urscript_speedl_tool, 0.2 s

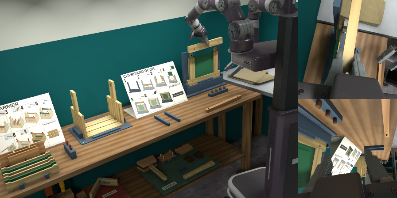R 491 646 1927, -74 67 -5, 25 21 -95, 66. L 364 463 2087, 49 82 28, 55 -4 -83, 20. Base. Camera 832, -4 38 92, 100 9 0

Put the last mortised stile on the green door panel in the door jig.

speedl(in_tool([0.000, 0.000, 0.000, 0.00, 0.00, 0.00]), a=5) # right
rq_move(77) # right
speedl(in_tool([0.022, -0.047, 0.010, 0.13, -0.11, 0.10]), a=5) # left
rq_move(254) # left
set_base([0.000, 0.000, 0.00])
